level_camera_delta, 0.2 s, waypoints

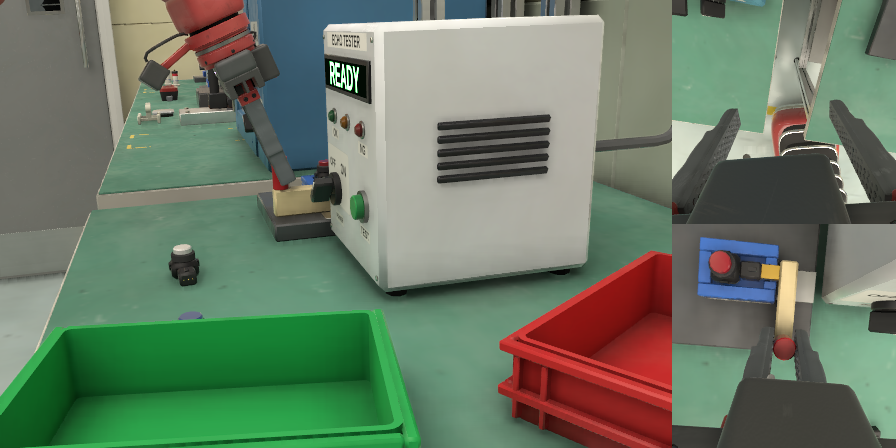R -66 160 757, 35 93 7, 23 -1 -97, 17. L -192 -4 1013, 0 100 0, 48 0 -88, 80. Camera 234, -1 28 96, 100 4 0

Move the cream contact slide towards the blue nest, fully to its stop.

R496500514501498500483 L501500500500500500500
